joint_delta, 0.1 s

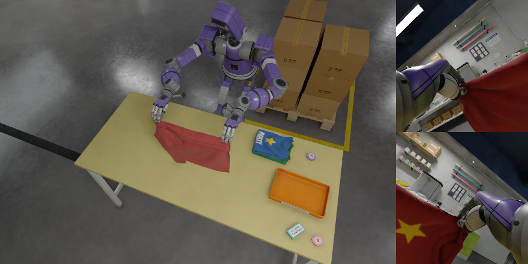R joints 106 32 -59 73 17 -43 51, 796 -191 374, 72 0 -69, 69 0 72, 0, tips 16 44 122, 22 59 126, 4 58 126, -13 51 122. L joints 113 35 -72 73 18 -42 62, 794 186 374, 72 0 -69, -69 0 -72, 1, tips 17 -45 122, 22 -60 126, 4 -60 125, -13 -54 122. Torso joints 420. Base. Camera 1497 395 1432, -53 -27 -80, -39 92 -5

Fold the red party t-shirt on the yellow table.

R469533502573492464520500t503525487i498480491m501489495r500500500 L489536481572494467535499t501477488i499520492m500509496r500500500 T501 B500500500
